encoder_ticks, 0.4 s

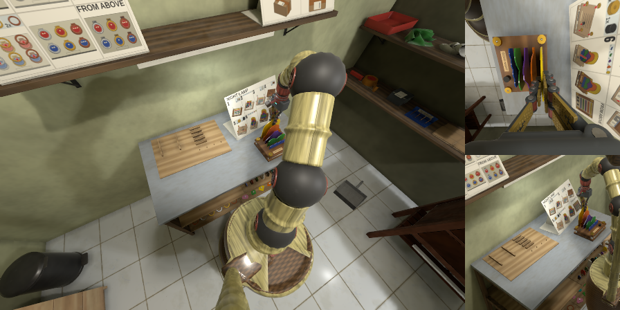R joints 40 17 28 81 0 53 50, 505 -393 180, 1 0 -100, 100 0 1, 2. Torso joints 196. Base. Camera 38 153 874, 46 -26 -85, -49 -87 0
2501,2239,2365,2975,2052,2654,2616,2,196,0,0,2048

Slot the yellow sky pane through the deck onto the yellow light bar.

2501,2242,2368,2976,2050,2649,2617,0,196,0,0,2048
